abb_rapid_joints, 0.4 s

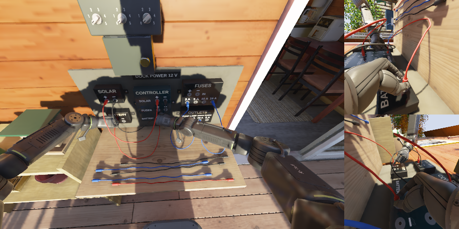R joints 54 26 -79 82 52 -5 -34, 601 45 127, 69 30 -65, 0 91 42, 3, tips 11 23 105, 15 41 105, 6 38 52, -8 36 47, -18 35 43. L joints 50 55 -64 73 123 -41 -126, 608 287 112, 69 -9 -72, 12 99 0, 1, tips 16 -30 104, 13 -48 106, 6 -38 53, -9 -36 47, -18 -35 43. Torso joints 687. Base. Camera 130 -4 655, 70 -4 -71, -6 -100 0
T_ROB_R: MoveAbsJ [53.9,26.0,-79.3,81.6,52.4,-5.2,-34.1], vmax, fine, tool0;
T_ROB_R: g_MoveTo 3.5;
T_ROB_R: Set_thumb [11.2,23.4,104.6];
T_ROB_R: Set_index [14.6,41.4,105.0];
T_ROB_R: Set_middle [5.6,37.6,52.5];
T_ROB_R: Set_ring [-8.2,36.5,46.7];
T_ROB_R: Set_little [-18.4,34.8,43.0];
T_ROB_L: MoveAbsJ [50.0,54.8,-63.8,73.4,122.5,-41.0,-126.1], vmax, fine, tool0;
T_ROB_L: g_MoveTo 0.8;
T_ROB_L: Set_thumb [15.8,-29.8,103.8];
T_ROB_L: Set_index [13.2,-48.4,105.8];
T_ROB_L: Set_middle [5.8,-38.2,53.0];
T_ROB_L: Set_ring [-8.8,-36.3,46.6];
T_ROB_L: Set_little [-18.4,-35.4,42.8];
Set_torso [687.2];
Set_base [0.0,0.0,0.0];

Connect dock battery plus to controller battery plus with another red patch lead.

T_ROB_R: MoveAbsJ [56.7,25.2,-83.1,78.9,54.7,-2.6,-33.6], vmax, fine, tool0;
T_ROB_R: g_MoveTo 0.0;
T_ROB_R: Set_thumb [15.7,55.0,90.7];
T_ROB_R: Set_index [20.2,12.7,87.1];
T_ROB_R: Set_middle [5.7,37.7,52.4];
T_ROB_R: Set_ring [-8.3,36.6,46.4];
T_ROB_R: Set_little [-18.1,34.8,43.1];
T_ROB_L: MoveAbsJ [51.2,50.7,-61.7,65.1,124.6,-49.2,-133.9], vmax, fine, tool0;
T_ROB_L: g_MoveTo 0.0;
T_ROB_L: Set_thumb [14.3,-55.4,91.6];
T_ROB_L: Set_index [19.5,-19.4,90.0];
T_ROB_L: Set_middle [5.8,-38.2,53.1];
T_ROB_L: Set_ring [-8.9,-36.5,46.3];
T_ROB_L: Set_little [-17.8,-34.5,43.5];
Set_base [-0.1,0.0,0.0];
